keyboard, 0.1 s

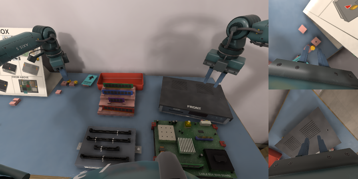R 315 326 386, -1 100 0, 77 1 -64, 29. L -351 388 503, 1 100 1, -46 0 89, 30. Base. Camera 438, 0 69 72, 100 0 0

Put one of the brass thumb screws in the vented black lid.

L> d1 f6
